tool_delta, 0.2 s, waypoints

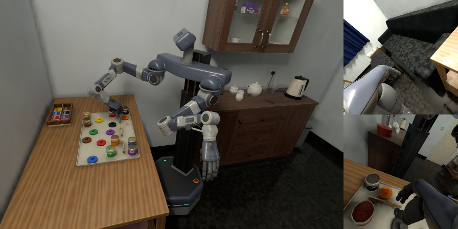R -331 728 1214, -3 97 24, 99 0 13, 18, tips 15 31 124, 24 63 125, 6 64 125, -10 40 66, -22 39 60. L 209 670 668, 0 100 0, -2 0 100, 96, tips 15 12 123, 21 -106 124, 4 -106 125, -13 -107 122, -28 -104 102. Base. Camera 817, 4 50 86, 100 -9 0

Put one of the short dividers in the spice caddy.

R495517505504502486500t500500500i500500500m501500499r500500500l500500500 L500500500500500500500 B500500500
